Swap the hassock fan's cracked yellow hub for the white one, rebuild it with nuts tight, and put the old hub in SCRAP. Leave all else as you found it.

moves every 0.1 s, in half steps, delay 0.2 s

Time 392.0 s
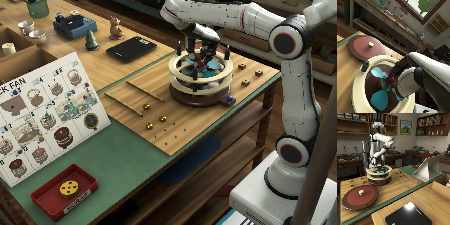C539 R526684561500600501584500554016t516550675i534585677m509589678r486561579l469560572e579614472

R501500498498510499500
R502498499500496500500t521542480i495479491
hold
hold
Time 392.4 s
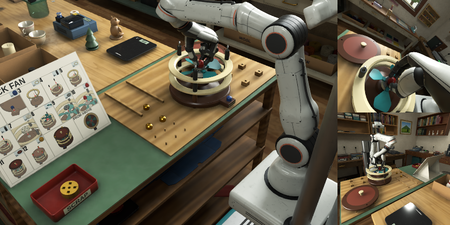C539 R526683561500600500590500544016t516550675i534585677m508589678r486561579l469560572e578614474

Rt521543480i495478491
hold
Rt512522492i497489496m500486494
Rt499500500i501500500m500499500
Rt500499500i500501500m500501500
Rt500499500i500502500m500501500
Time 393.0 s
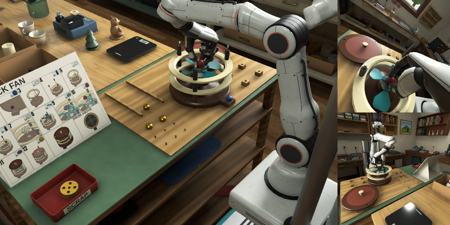C539 R526683561499600501588500547017t516549675i534586677m508590678r486561579l469560572e578614473

Rt501499500i499502500m500501500
Rt501498500i500502500m500502500
Rt503489500i500509500m500508499r500498505l501498505
Rt505486501i500512500m500510499l500498504
Rt504490501i499510500m501505499r500498510l501497508
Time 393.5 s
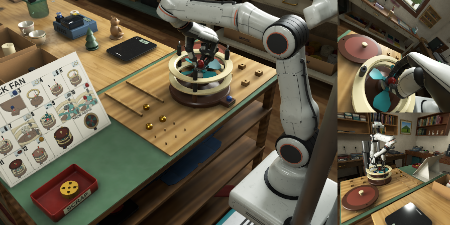C539 R526683561499600501589500546023t516546675i534589678m508593679r486561579l469560572e578614473

Rt502497501i499502500m501499500r500498507l500499505
Rr500500505l500500505
Rt501501500r500500503l500500502
Rr500500503l501500502
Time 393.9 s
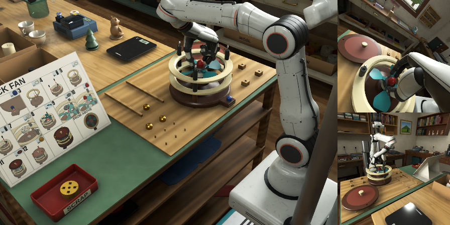C539 R526683561499600501589500546043t521535676i533599678m509599678r486558590l469556580e578614473

Rl501500502
R502484499r500499502l501500502
R502462499l500499502
R502442499500492500500t500498500i500501500m500502500
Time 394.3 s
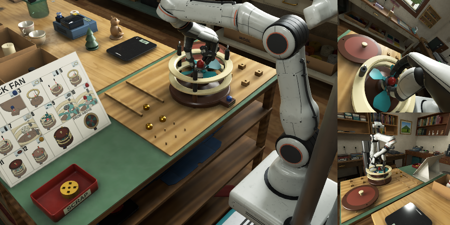C539 R526683561500600501589500546041t521536676i533598677m509598678r486558593l470557583e578614473

R501430498500478500500l500499501
R500420500500464500500
R502412501500452500500
R495418509500444500500
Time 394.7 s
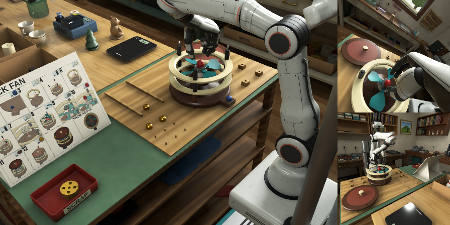C539 R526670561499600501583500556043t521534676i533598677m509599678r486557594l469555584e581613470

R485432523500442500500
R483456530500442500500
R486480525502442501500
R501502502501442502500
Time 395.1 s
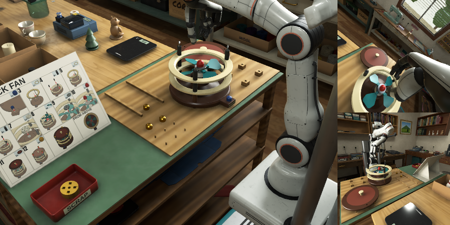C539 R523654564500600499552500585044t521534676i533599677m509599678r486557594l469555585e587612467

R523516471503442503500
R533528459503450503500
R521538471503458503500
R510538488501470502500
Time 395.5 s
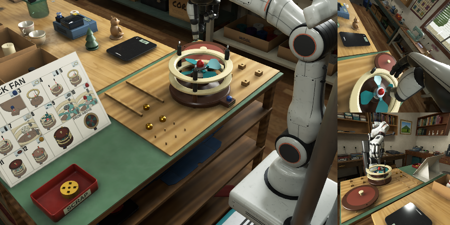C539 R525655563501600499511501599044t521534676i533599677m509599678r486557594l469555585e599610456

R503526497499482502500
R502514499499492502500
hold
R500502500
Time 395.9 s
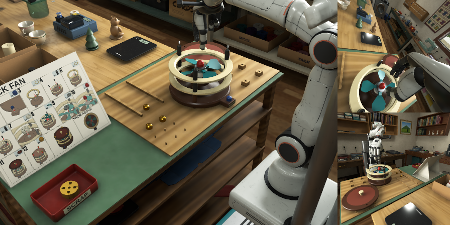C539 R527662561501600500490500600044t521534676i533599677m509599678r486557594l469555585e603610451

hold
hold
R502500499500498500500
hold
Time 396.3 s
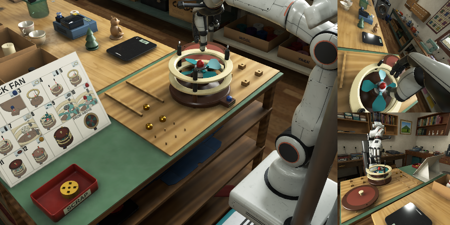C539 R527663561500600500490500600044t521534676i533599677m509599678r486557594l469555585e603610451

hold
hold
hold
R501506525
R501514552
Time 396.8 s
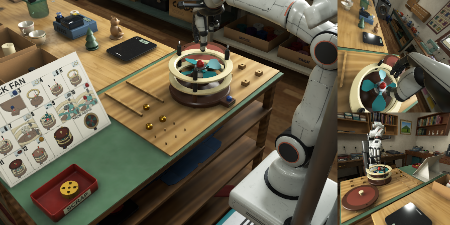C539 R527663560500600500489500599044t521534676i533599677m509599678r486557594l469555585e603610451

R502526580
R503528597
R507532606
R509534605
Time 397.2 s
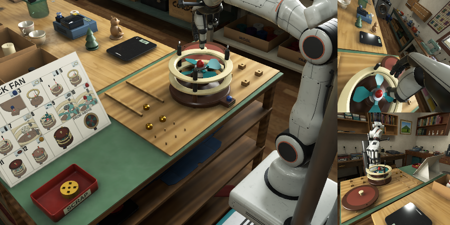C539 R527668576501600499489501599044t521534676i533599677m509599678r486557594l469555585e595610461

R512536601
R516536603
R520538602
R524540598
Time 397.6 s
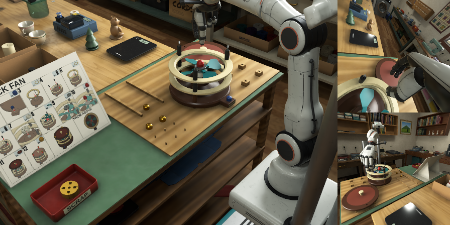C539 R529676599501600498489502599044t521534676i533599677m509599678r486557594l469555585e587613477

R528542596
R533542593
R532536576
R528528556
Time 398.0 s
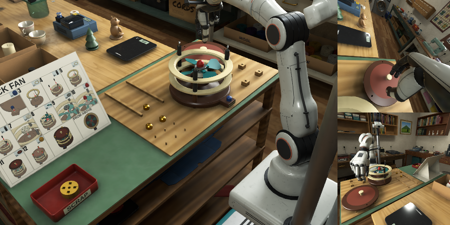C539 R535685621500600498489502599044t521534676i533599677m509599678r486557594l469555585e583620494

R519518537
R511508520
R504500507
hold
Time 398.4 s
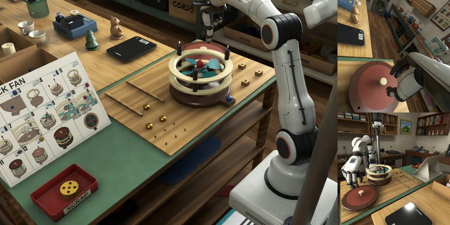C539 R540690630500600499489501599044t521534676i533599677m509599678r486557594l469555585e583624500

hold
R502498499
hold
R501500498
hold
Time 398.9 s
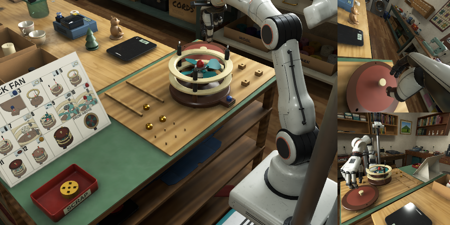C539 R540690630500600500489500599044t521534676i533599677m509599678r486557594l469555585e583624500

hold
hold
R493512496502498501500
R487528496502494501500
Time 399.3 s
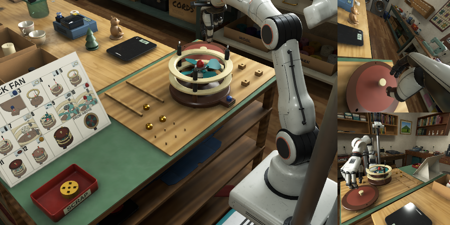C539 R540691630500600500489500599044t521534676i533599677m509599678r486557594l469555585e583624500

R481542494500492500500
R483548495500492500500
R489546495
R497540497
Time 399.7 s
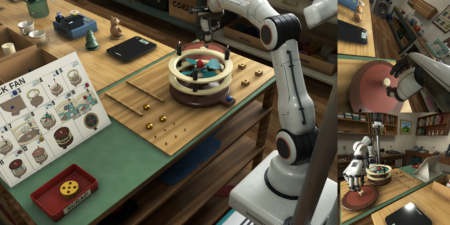C539 R536699630500600500484500599044t521534676i533599677m509599678r486557594l469555585e582624501

R501532498
R501526498
R501514498
R501508498
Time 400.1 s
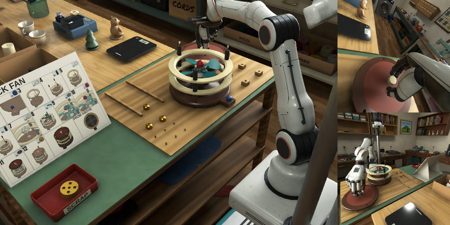C539 R535707630500600500484500599044t521534676i533599677m509599678r486557594l469555585e582625502

hold
hold
Rt500502500i500499500m500497500
Rt500508500i500494500m500491500
Rt500511500i500490500m500488500
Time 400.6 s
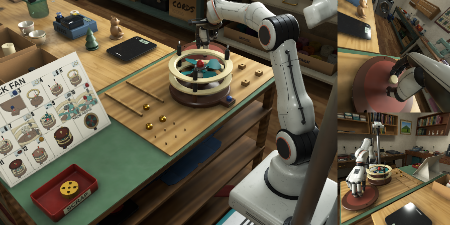C539 R535709630500600500484500599044t521534676i533599677m509599678r486557594l469555585e582625502

Rt500511501i500490501m500488500
Rt500510500i500490500m500500499
Rt500499500i500501500m500498499
Rt501509496i499498498m499494497r500501498l501501498
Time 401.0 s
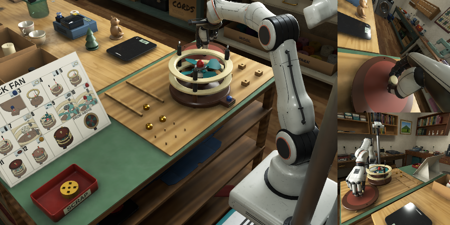C539 R535709630500600500484500599023t521545677i533588679m509589679r486557594l469555585e582625502

Rt502519493i498493497m499487496r500500496l501501496
Rt502517494m499490496r500500496
Rt501517495i499491498m500490497r500500496l501501496
Ri499491497m500490496r500500496l501501497
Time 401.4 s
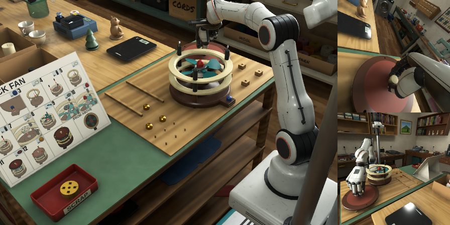C539 R535709630500600500484500599018t522548675i533588677m509586677r486557590l470556581e582625502

Rt501517495i499490497r500500496l501501497
Rt501519494i499490497m499489496r500501496l500501497
Rr500501496l500500497
Rt501520494m499489496r499501496l500501497
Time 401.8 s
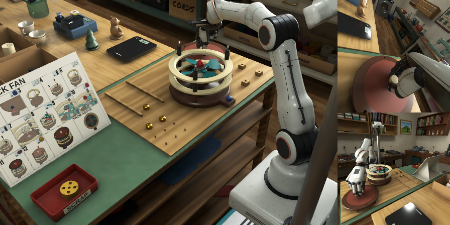C539 R535709630500600500484500599017t522548675i533587677m509586677r486557586l470558577e582625502

R501492498t501521493i498490497r499501496l500501497
Rt501522493i498489497m500488495l500501497
R501492498r500502498l500501498
Rt502523493
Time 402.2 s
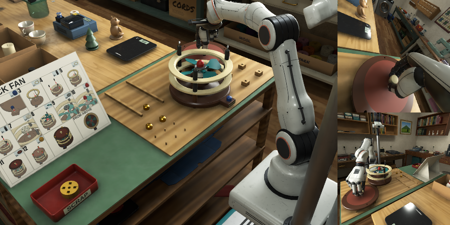C539 R535709630500600500484500599017t521548675i533587677m509585678r486558581l469559573e582625502

Rt502524492i498488496m499487495r500502499
Rr499502499
R501486496t502525491m499486494
R501468496i498487496
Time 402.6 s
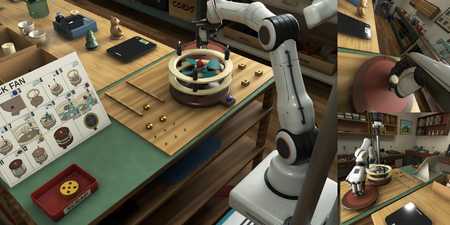C539 R535709630500600500484500599016t521548676i534586677m508585678r486560580l469560572e582625502

R501448498
R501434498
R501424498
R501416498
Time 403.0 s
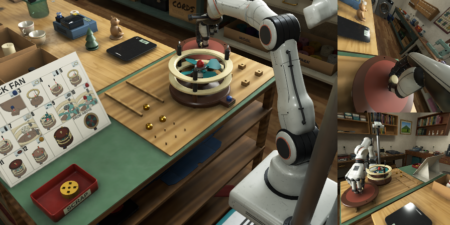C539 R535699630500600500484500599016t521548676i534586677m508585678r485561580l469560572e582624501

R501410498
R501406496500502500500
R502408494
R498408491
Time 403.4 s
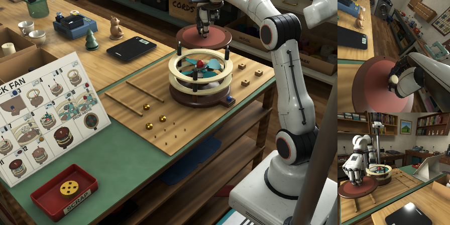C539 R536681629500600500485499599016t521548676i534586677m508585678r485561580l469560572e582624500

R494410484500502500500
R488416469
R481430451
R474452432501502498500
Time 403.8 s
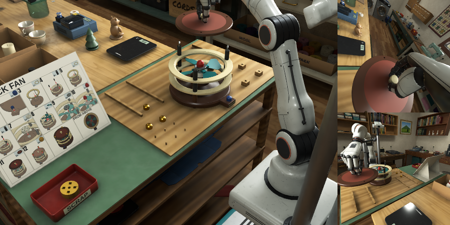C539 R534662626499600501486499599016t521548676i534586677m508585678r485561580l469560572e581624500

R471476421
R476490416498500499500
R484494412
R489496409498502499500
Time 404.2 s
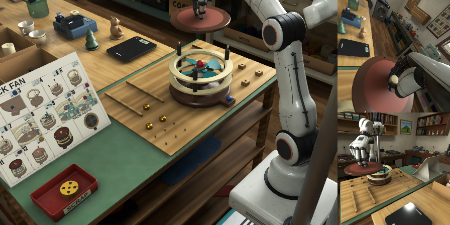C539 R528656610500600501487499599016t521548676i534586677m508585678r485561580l469560572e583617487

R493496408
R497496410
R501496409498500499500
R503498409
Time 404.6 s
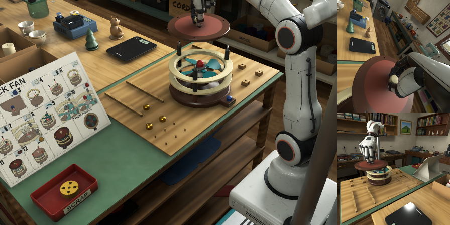C539 R526656590500600501488499599016t521548676i534586677m508585678r485561580l469560572e589612471

R505498412498502499500
R505500410
R506502416
R503504432
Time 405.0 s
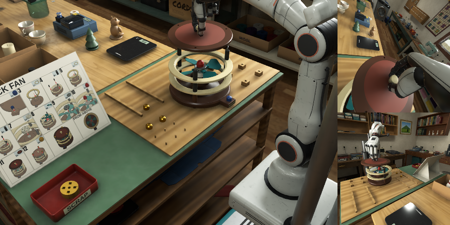C539 R527657571500600502489498599016t521548676i534586677m508585678r485561580l469560572e598610456

R501508452
R501508475
R503506490
R501502496498502501500
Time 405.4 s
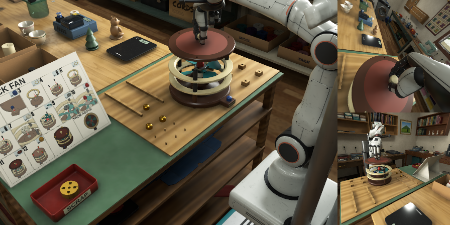C539 R527659560500600501489499599016t521548676i534586677m508585678r485561580l469560572e604610450

hold
R502496501498500499500
R502496501
hold
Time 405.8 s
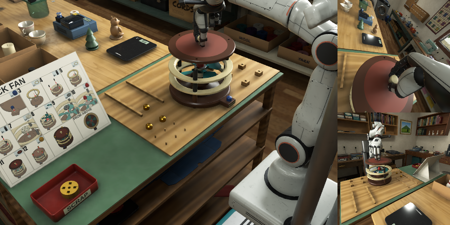C539 R527659559500600500490500599016t521548676i534586677m508585678r485561580l469560572e604610450

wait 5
R502496501502500501500
R502498501
R502500501
hold
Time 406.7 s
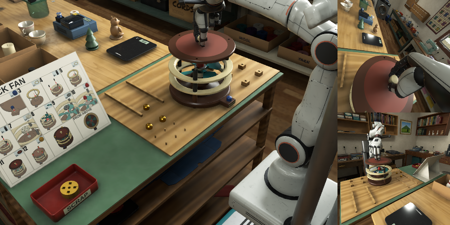C539 R527659560500600500490500599016t521548676i534586677m508585678r485561580l469560572e604610450

hold
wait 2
R500498500t502525491i497486495
R500502500
R500504500
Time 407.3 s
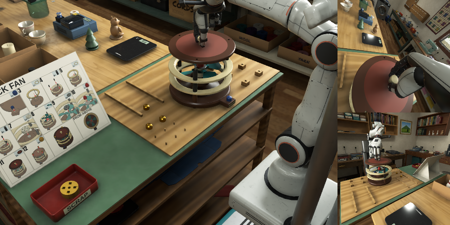C539 R527660560500600501490499599016t521548676i534586677m508585678r485561580l469560572e604610450

R500502500
R500502500
R500502500
R500502500
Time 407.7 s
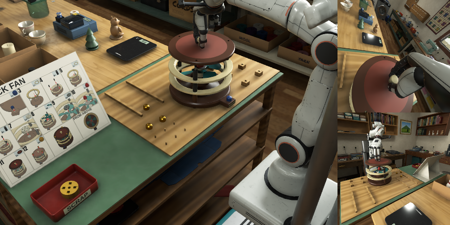C539 R527662560500600500490500599016t521548676i533586677m508585678r485561580l469560572e604610450

R502502499
R502502499
R502500501
R500500500
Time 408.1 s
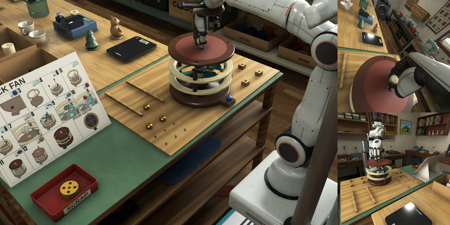C539 R527663560500600500490500599016t521548676i533586677m508585678r485561580l469560572e604610450

R500502500
R502504499
R502504499
R502502499
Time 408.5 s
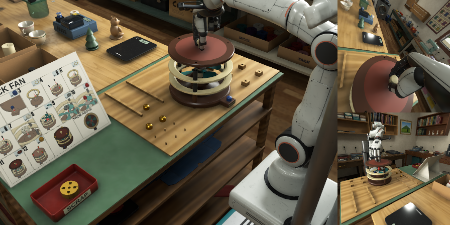C539 R527664560500600500490500599016t521548675i533586677m508585678r485561580l469560572e604610450

R500504500
R500506500
R502508499
R502508499
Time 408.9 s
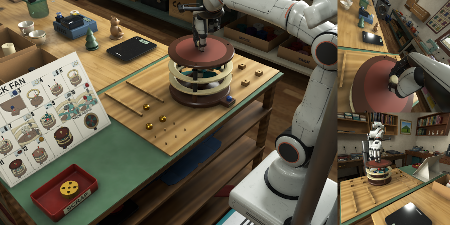C539 R527666560500600500490500599016t521548675i533586677m508585678r485561580l469560572e604610450

R502504501
R502504501
R502506499
R501508498t501525491m500487494
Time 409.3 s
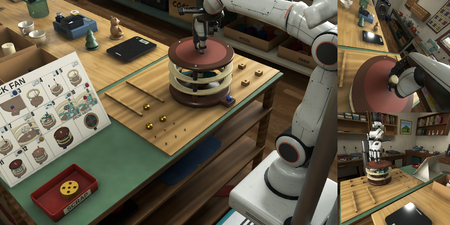C539 R527668560500600500490500600016t521548675i533586677m508585678r485561580l469560572e604610450

R501504498
hold
R502496501
hold
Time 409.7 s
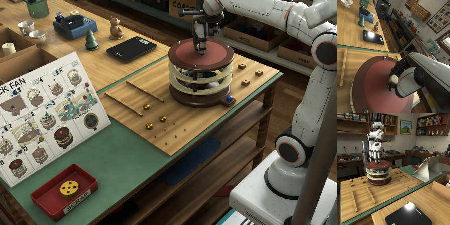C539 R527669560500600500490500600016t521549675i533586677m509585678r485561580l469560572e604610450

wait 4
R501500498t500512496i499493498m500493497
Rt501500500i500499500m500499500
Rt500499500i500501500m500501500
Rt500499500i500502500m500502500
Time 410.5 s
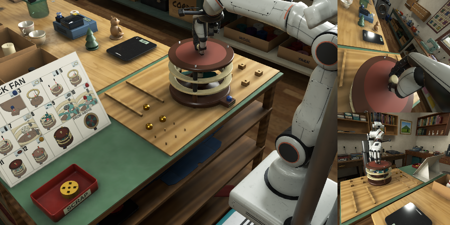C539 R527669560500600500490500600019t522547676i534588678m509586678r485561580l469560572e604610450

Rt500498500i500502500m500503500
Rt500497500i500502500m500503500
Rt500489501i500509500m500512500r500497504l501497503
Rt500483501i499515500m500517500r501495505l500498504
Rt500482501i500512500m500515499r500499507l501497508
R502500501t499485500i500504500m500505499r500499505l500500505
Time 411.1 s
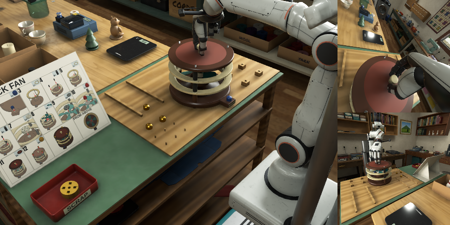C539 R527669560500600501490499599037t522539676i534597678m509597678r486558583l469557575e604610450

Rt499490500m500498500l501499503
Ri500498500r500500503l500500502
Rt500499501r500500503l501500502
Rt500501501r500500503l501500502
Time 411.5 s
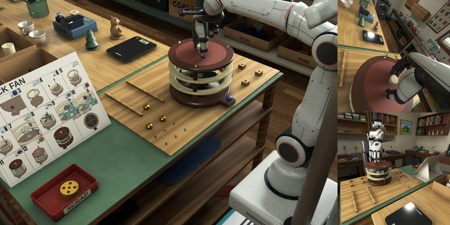C539 R527669560500600500490500599056t521524676i533601678m509601678r486557589l469556581e604610450

Rt500503501r500500503l501500502
Rt500504500r500500503l500500502
Rt501505500r500500503l500500502
Rt501506500l500499502
Rt501506500l501499501
Rt500505499
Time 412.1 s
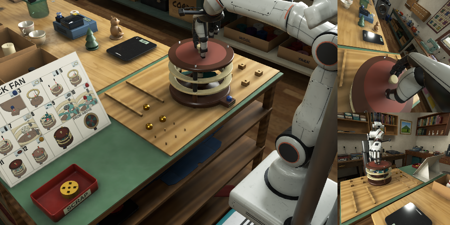C539 R527668560500600500490500599053t521527677i533601678m509601678r486557593l469556584e604610450

Rt500505499
hold
hold
hold
Rt500501500
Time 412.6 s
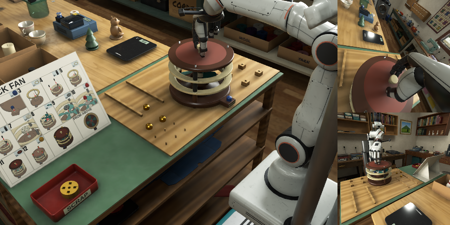C539 R527669560500600500490500599047t521533676i533601678m509601678r486557594l470555585e604610450

hold
R500500500
hold
R500484500t500500501
R502460501
R499440496500502500500t500504500i500496500m500495500
R495430490
R478444469500502500500i500496500m500495500
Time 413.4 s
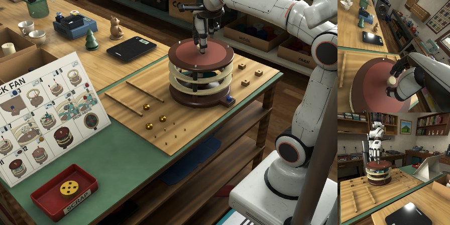C539 R527661560500600501491499600045t521534677i533600678m509600678r486557594l470555585e604610450

R456468437500504500500t500502500i501500500m500499500
R440488414498504499500t501511497i500496499m500496498r500500497l500500498
R434498406498504499500t500501500i500499500m500499500r500500499l501500500
R434512410498506499500t501510497i499495499m500494498r500500498l500500498
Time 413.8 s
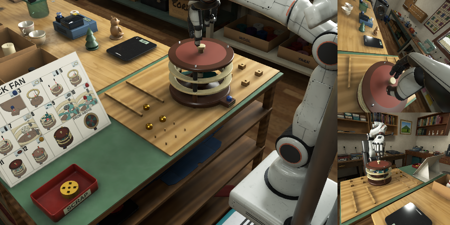C539 R518653548500600501493499600036t522539676i534597678m509595677r486557593l470555584e605610451

R436530413t499494502i500501501m500501501r500500502l500500501
R442552421496504501500i500500501
R450570429496506501500t499493502
R458586442498506501500
